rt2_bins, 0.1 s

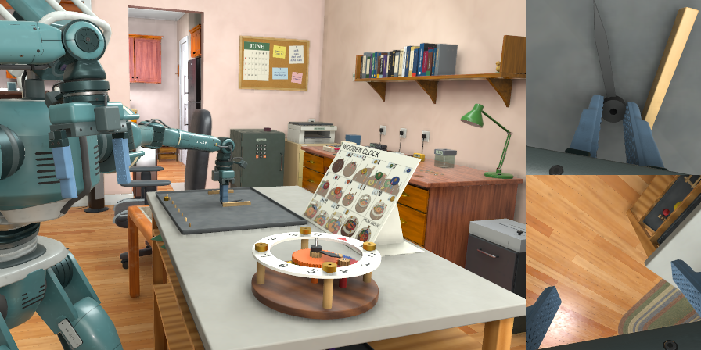R 363 -199 283, 12 0 -99, 0 100 0, 110. L 100 783 22, 0 0 -100, 68 -74 -1, 21. Base. Camera 845 -752 424, -35 92 -17, 93 36 3

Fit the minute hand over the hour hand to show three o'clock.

0 128 128 128 128 128 128 0 133 122 138 127 128 129 255 128 128 128
